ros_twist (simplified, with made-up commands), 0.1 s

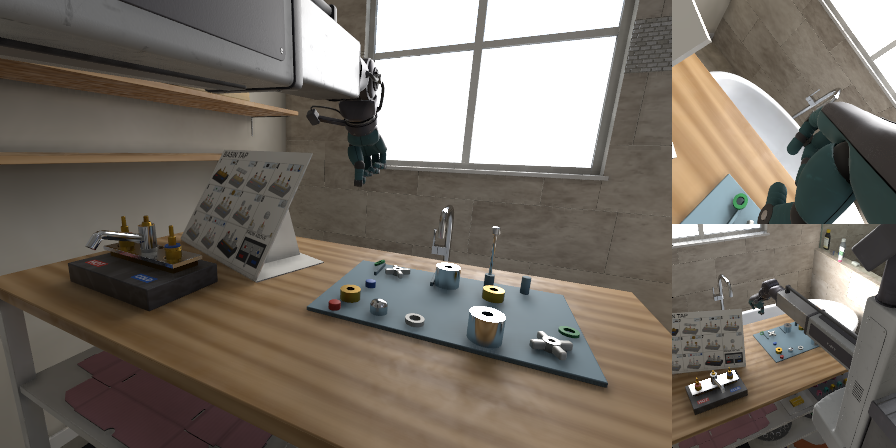R 816 186 194, 5 -9 -99, 94 33 2, 16, tips 17 23 105, 17 72 105, 6 37 87, -9 31 78, -19 32 70. Base. Camera 172 -153 273, 83 52 -22, 54 -84 3

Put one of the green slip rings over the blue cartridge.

twist: {linear: {x: 0.038, y: -0.068, z: -0.206}, angular: {x: -0.12, y: -0.08, z: -0.37}}
gripper: {position: 0.017}
thumb: {thumb_x: 0.000, thumb_y: 0.000, thumb_z: 0.000}
index: {index_x: 0.000, index_y: 0.000, index_z: 0.000}
middle: {middle_x: 0.000, middle_y: 0.000, middle_z: 0.000}
ring: {ring_x: 0.000, ring_y: 0.000, ring_z: 0.000}
little: {little_x: 0.000, little_y: 0.000, little_z: 0.000}
cmd_vel: {linear: {x: 0.000, y: 0.000}, angular: {z: 0.00}}
